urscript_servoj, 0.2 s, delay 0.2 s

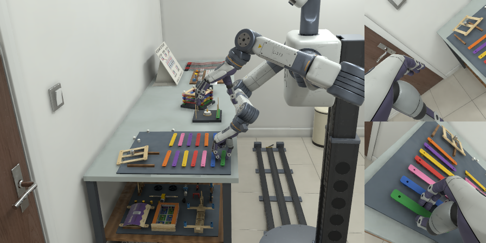R joints 51 1 -95 102 14 -97 95, 384 130 25, 0 0 -100, 100 7 0, 16, tips 15 31 124, 24 62 125, 6 62 125, -10 41 63, -21 39 57. L joints 67 106 -41 133 94 -73 33, 374 388 368, 0 0 -100, -100 0 0, 96, tips 15 12 123, 21 -106 124, 4 -106 125, -13 -107 122, -28 -104 102. Torso joints 747. Base. Camera 236 1556 761, 20 -91 -37, -98 -20 -6
servoj([0.8933, 0.0133, -1.6594, 1.7886, 0.2446, -1.7013, 1.6516]) # right
rq_move(213) # right
set_thumb([0.015, 0.031, 0.124]) # right
set_index([0.024, 0.062, 0.125]) # right
set_middle([0.006, 0.062, 0.125]) # right
set_ring([-0.010, 0.041, 0.063]) # right
set_little([-0.021, 0.039, 0.057]) # right
servoj([1.1620, 1.8493, -0.7072, 2.3241, 1.6330, -1.2806, 0.5837]) # left
rq_move(0) # left
set_thumb([0.015, 0.012, 0.123]) # left
set_index([0.021, -0.106, 0.124]) # left
set_middle([0.004, -0.106, 0.125]) # left
set_ring([-0.013, -0.107, 0.122]) # left
set_little([-0.028, -0.104, 0.102]) # left
set_torso([0.747])
set_base([0.000, 0.000, 0.0000])

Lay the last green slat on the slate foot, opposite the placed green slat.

servoj([0.9635, 0.0871, -1.5869, 1.9302, 0.3239, -1.7767, 1.6179]) # right
rq_move(222) # right
set_thumb([0.015, 0.034, 0.124]) # right
set_index([0.024, 0.061, 0.125]) # right
set_middle([0.006, 0.061, 0.126]) # right
set_little([-0.021, 0.039, 0.058]) # right
servoj([1.1615, 1.8442, -0.7014, 2.3251, 1.6318, -1.2873, 0.5884]) # left
